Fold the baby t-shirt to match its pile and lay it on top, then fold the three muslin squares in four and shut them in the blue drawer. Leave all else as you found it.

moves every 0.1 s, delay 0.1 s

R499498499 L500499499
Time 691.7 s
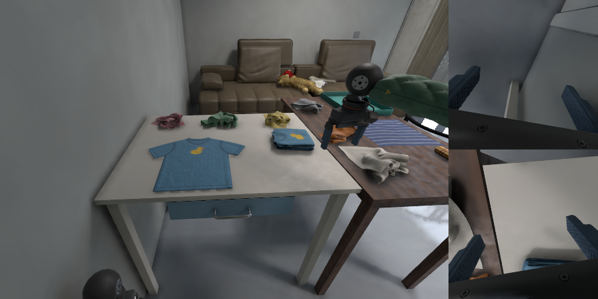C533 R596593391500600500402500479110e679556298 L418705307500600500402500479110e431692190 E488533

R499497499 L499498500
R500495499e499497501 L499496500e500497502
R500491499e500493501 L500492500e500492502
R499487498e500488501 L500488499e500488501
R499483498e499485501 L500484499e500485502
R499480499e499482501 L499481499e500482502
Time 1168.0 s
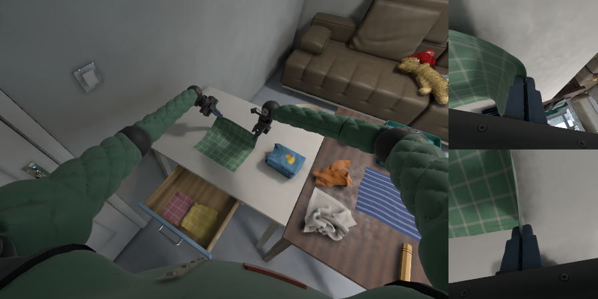C554 R541716422476597498560516579002e622612327 L495712462565576499554455571002e422629345 E506553

L500497499501500500500
hold
hold
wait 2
R499498500
hold
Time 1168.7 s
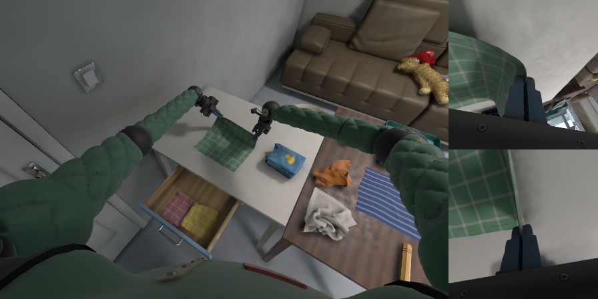C554 R541717422477597498560516579002e622612327 L495712462565576500554454571002e423629346 E506553

hold
hold
hold
hold
hold
R498496497500499500500 L497496496500499500500
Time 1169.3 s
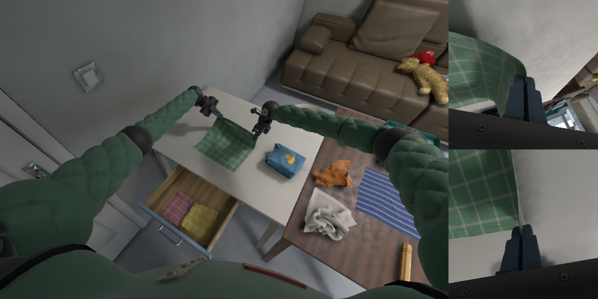C554 R541717423477597498560516579002e622612327 L495712462565576500554454571002e423629346 E506553

R497495495501498499500 L496494494500498500500
R496494494e492498506 L494493493
R495493494501500499500 L493493492
R495492494 L492494491e501496502
R495494493501500499500 L494494490
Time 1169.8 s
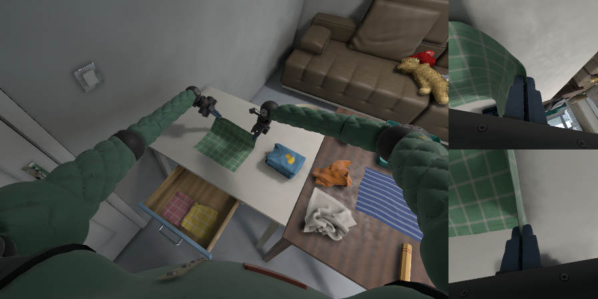C554 R539714420478598499559514580002e623609327 L493710459565576501553455572002e415632343 E506553

R495494493502500499500 L493493490
R494494492502500499500 L493494489
R495494491502500499500 L491494489501500499500
R494494490502500499500 L492495488
R493494490502500498500 L491495487
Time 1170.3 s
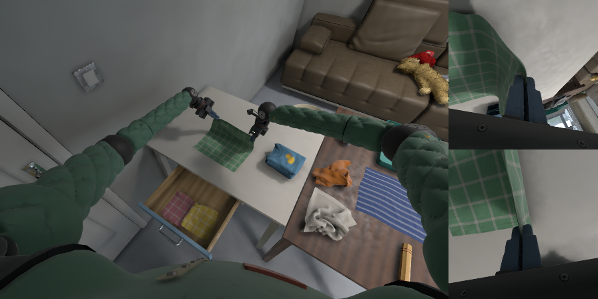C554 R537712417480598503559510580002e625608327 L489708455565576501552454572002e407633339 E506553

R492495490 L492494487
R492495489502500499500 L491495487
R493496489502500499500 L491494488500501499500
R492496488502500498500 L491495487
R493497489502500498500 L491496487
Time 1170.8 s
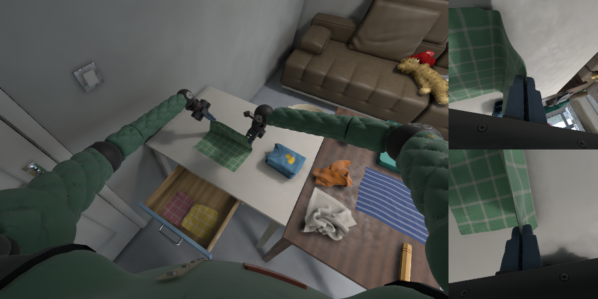C554 R533710412482598506559506581002e627607326 L484706449566575501552453571002e398636334 E506553

R492497488502500499500 L491497486
R492498488502500499500 L490498486
R492500488502500498500 L490500486500500499500
R492501488502500498500 L491500485e495502496
R491501487503500498500 L490501486e495501496
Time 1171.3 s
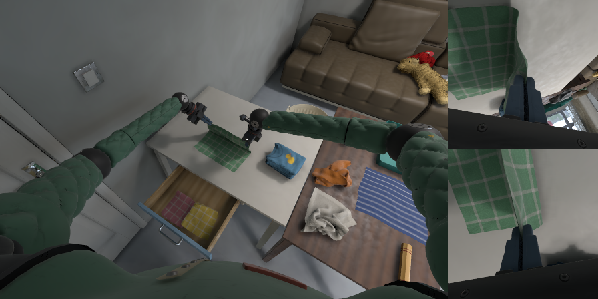C554 R528710406486598510559500581002e628607326 L479706441567575501552453571002e388638328 E506553

R492501488 L491502487e498502496
R492503488502500499500 L491504486e499504495
R493504489503501498500 L491504486501500499500e499504495
R492504488 L492504487e499504495
R492503488502500498500 L491504487
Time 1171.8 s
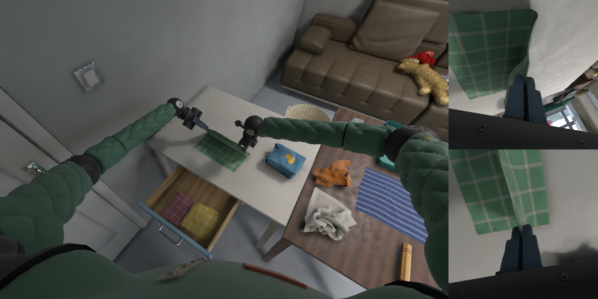C554 R524712401488598514559495580002e627609326 L474709435567574502551452571002e382639323 E506553

R493505489502500498500 L492505487
R493505490503500499500 L492506487
R493506490503500499500 L493508488500501499500
R494507489502500498500 L492508488
R495507490502500498500 L493508489
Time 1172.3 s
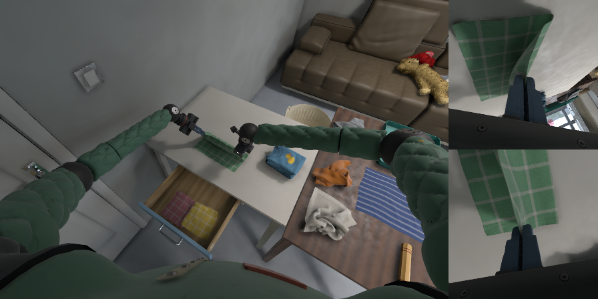C554 R519716395492598518559490580002e625612326 L469713429568573501552451570002e377641317 E506553

R495508491502500499500 L493509490
R495509491502500499500 L495510490
R495508492502500499500 L495509491
R496508493502500498500 L496510492
R496509493502500498500 L496510492
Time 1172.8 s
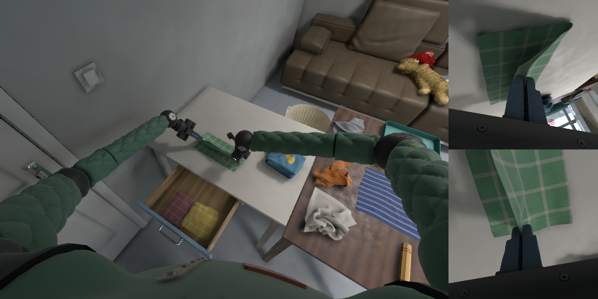C554 R517721392494598521559486580002e623615325 L466719425568573501551451570002e375643314 E506553

R496509493502500499500 L496510493501500499500
R497509494502500499500 L496510494
R498508495502500499500 L497510494
R499508496502500499500 L498510494
R499508496502500499500e491504503 L499509496
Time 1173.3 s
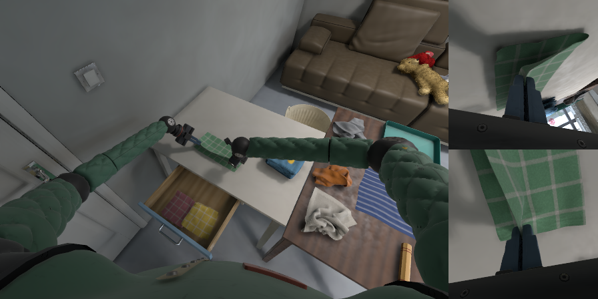C554 R515726389496597524558483579002e621619325 L464725422569573502551450570002e375645311 E506553

R499507497 L499507497
R498506497501500499500 L499507497
R499505497501500499500 L499506497
L500503498
R501500499
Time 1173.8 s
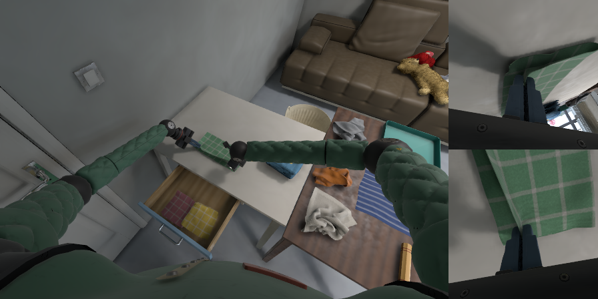C554 R514730388498596526558480579002e618621325 L463730421569572502551450570002e376647310 E506553

hold
hold
hold
hold
R501499498
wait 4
R502499500 L501499500
R503500502 L503499502
R503500502 L504499503
R502499502501500500510 L503499503500500500506
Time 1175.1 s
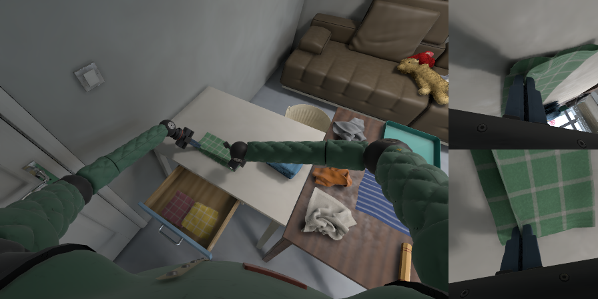C554 R515730389498596526558480579002e618621325 L464730422569572502551450570002e378647311 E506553

R502499501501500500507 L502498501
R501499500500500500512 L501497500500500500512
R501498499 L500495499
R500497498500500500503 L500495498
R499498496 L499495497
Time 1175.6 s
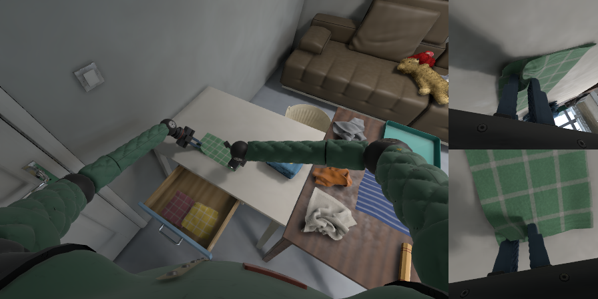C554 R515730389498596526558480579014e618621325 L464729422569572501551450570014e378647311 E506553

R497499494 L496496496e502497505
R495500490 L493496495
R494500487 L492496493501500500503
R492500485499500501500 L492497492
R492500485498500501500 L491496492500500500500
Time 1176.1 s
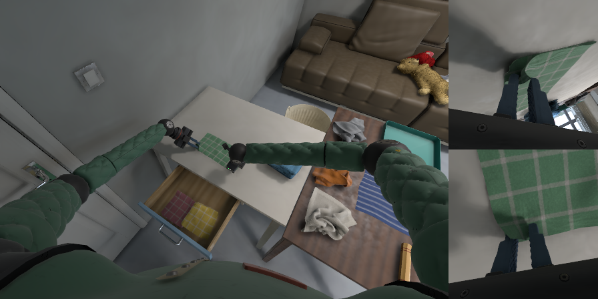C554 R513731386498596526558480579016e618622324 L462728420569572502551450570017e374646309 E506553

R493500487498500502500 L491496491
R496498491498500502500 L492496491
R498493495497502502500 L494493491499498502500
R499487499497504503503 L496488491497495504504
R500480501496507505500 L496485490496492506500
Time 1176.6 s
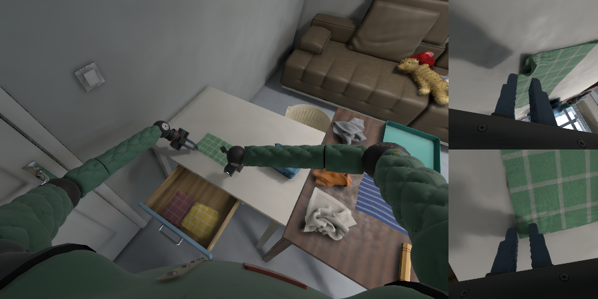C554 R510730381495597522559485579016e618623323 L457727416568573502551451571017e369645306 E506553

R501476502495510506506 L497483490495490507507
R501476503495511505500 L497484493494488507500
R500481502496510505500e501496502 L499487495494489507500
R500489502497507503500 L500493497496493504500
hold
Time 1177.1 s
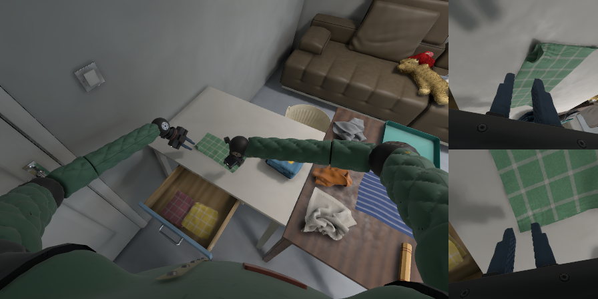C554 R509720382489598516572497569022e622621323 L455720413558581506542464583024e361639304 E506553

hold
hold
R501499500 L501498498500499501500
R501499501499502501503 L502498497499498501503
R501498503498504502500 L504498497498497501500
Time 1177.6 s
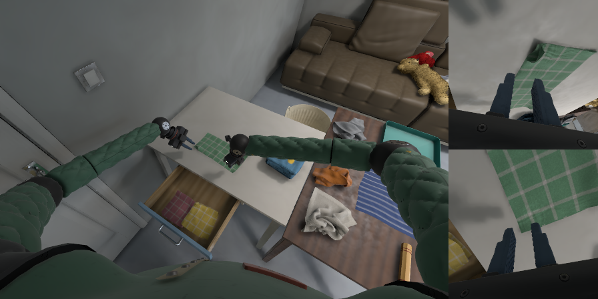C554 R510719383489598515574498567022e622621323 L455719412557582507539466585024e360639304 E506553

R500498506497505502505 L505498497497495502504
R500499509496507502500 L506498497496493503500
R500499511495509502508 L507499496495492503503
R500499513495510502500 L508499496494491504500
R500498515494511503504 L509498495494489504504
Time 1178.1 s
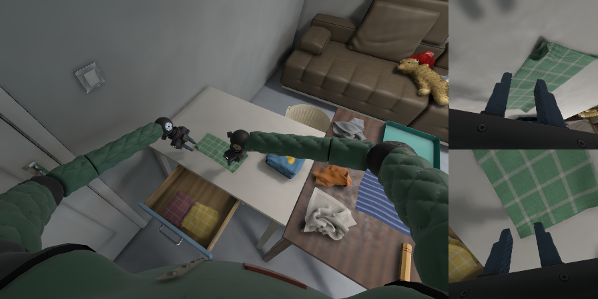C554 R509719387487599510581505558030e620622323 L457719412553584507532472591031e361639305 E506553

R500499515493513503500 L510498495494488505500
R500499516493514503504 L510498494493487505504
R499499517492514502500 L511497495493486505500
R499499519492515502504 L511499494493485505504e512502510
R498498519491516502500 L512499494493484506500
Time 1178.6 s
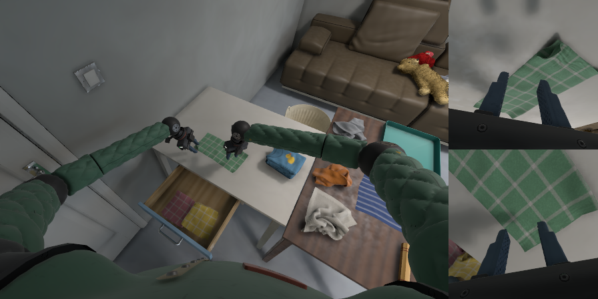C554 R509720397483599499593516534042e613624326 L463719409543590507509487599043e364640307 E506553

R499499519491516501504 L512499494493483506503
R499499519491516501500 L513499494494483506500
R499498519491516500504 L513499493494483506504
R499498519491516500500 L513498494494483506500
R498498518492515499503 L513499494495484506503
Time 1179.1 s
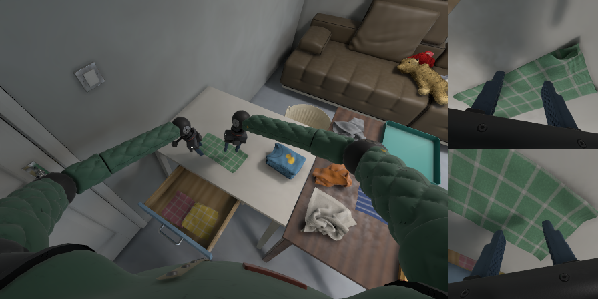C554 R508720406480597488598521504050e605625328 L468720406532594508482498598050e368642309 E506553

R498500517492515499500 L514499494496484505500
R497499517492515499500 L513499494496483505500
R497499514492514498500 L512499495496484505500
R497498513493513497504 L512499496496485505504
R497499511494512497500 L511499496497486505500
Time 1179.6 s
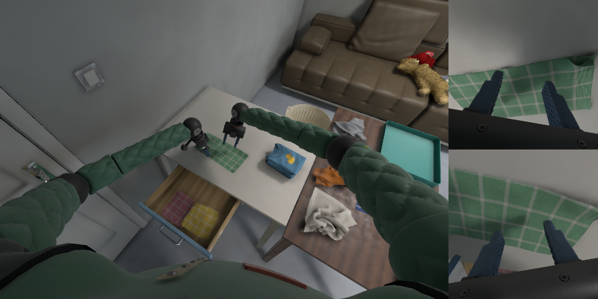C554 R506720416477595479595517474053e593626332 L475720404520598508453503588053e375646311 E506553

R497500510495511498500 L511499496498487505500
R497499507495510498500 L510500497498489504500
R496499505496509497500 L509500498498490504500
R496501503498508497500 L509502499498491504500
R496504501498508497500 L510504500498491503500
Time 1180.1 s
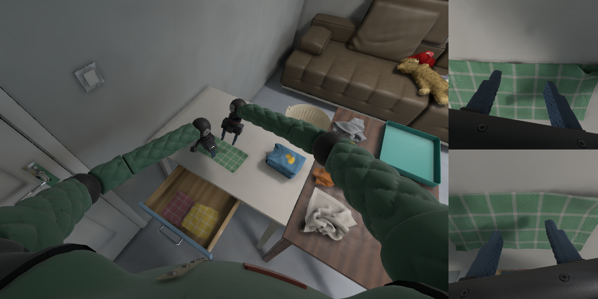C554 R504721422477594474588508453057e582625336 L480721403510599506433502574057e384650313 E506553

R495508500498507497500 L511508502498491503500
R494511499498507497500 L511511503498492503500
R494512498499506497500 L512512503498493503500
R495512498499505497500 L510511504499493503500
R497509498499504498500 L508509503499495502500
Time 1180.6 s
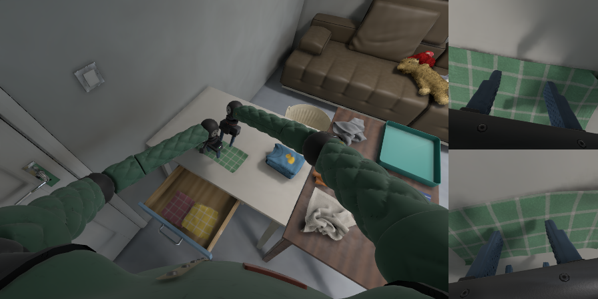C554 R500727422479594473582502443057e574626336 L486727404504600503423501563057e395653315 E506553

R498505498499503499500 L505505502500497501500
L503502500
R500499498
R501498498
hold
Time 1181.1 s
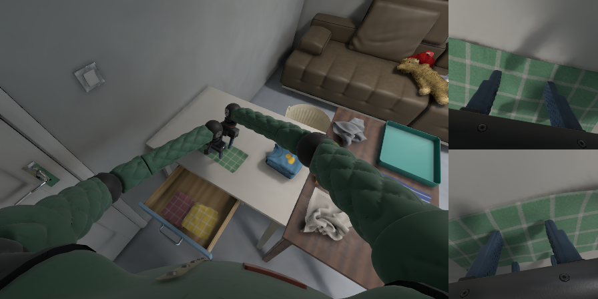C554 R499729422479594473580500440057e571627336 L488729405503600503420500560057e397653315 E506553

hold
hold
L500498500
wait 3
R501500499 L501501499
R501502499 L501504499
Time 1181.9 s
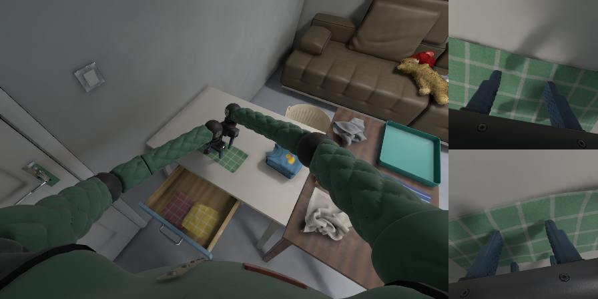C554 R499729422479594473580500440057e571627336 L487729406503600503420500560057e397653315 E506553

R501504498 L501507499
R501505498 L500508499
R500505498 L500507499
R500503498 L501504499
L501502499
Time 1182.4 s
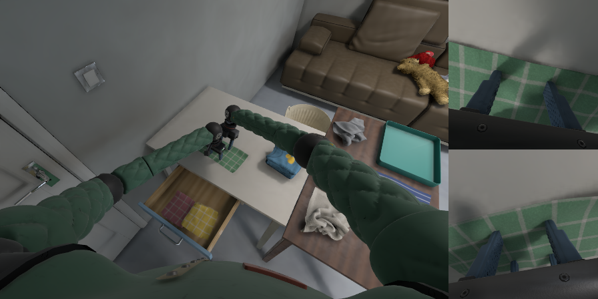C554 R499733422479594473580500440057e569628336 L487733406503600503420500560057e398654315 E506553

hold
hold
hold
hold
R501501498500500500494 L501502499500500500494
hold
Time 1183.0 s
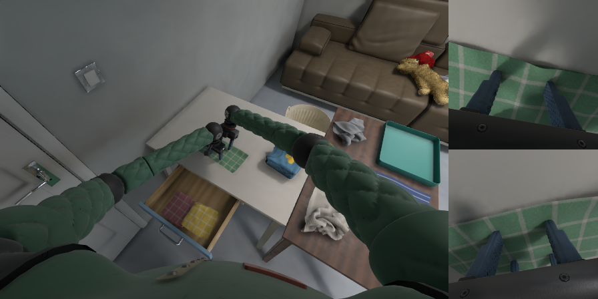C554 R499733423479594473580500440057e568628337 L487733406502600503420500560057e399654316 E506553

L501502499500500500494
hold
hold
hold
R502501498500500500495 L501502498500500500494
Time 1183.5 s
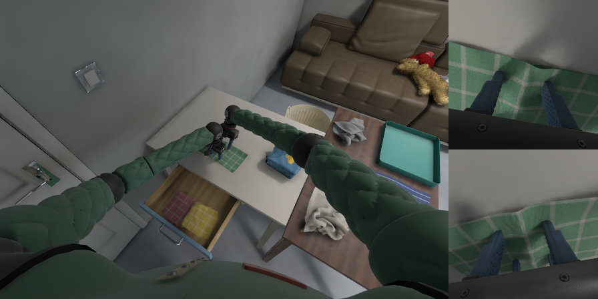C554 R499733423479594473580500440051e568628337 L487733406502600503420500560052e399654316 E506553

hold
hold
hold
hold
hold
R502501498500500500494 L500502499500500500496
